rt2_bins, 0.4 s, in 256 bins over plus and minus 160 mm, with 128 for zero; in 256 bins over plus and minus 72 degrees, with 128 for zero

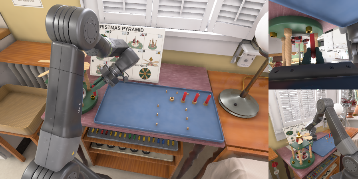R 422 178 103, -76 43 -48, -49 -87 -1, 13. Base. Camera 61 -282 643, 60 38 -70, 54 -84 1

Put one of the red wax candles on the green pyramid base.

0 124 137 124 129 129 126 232 128 128 128
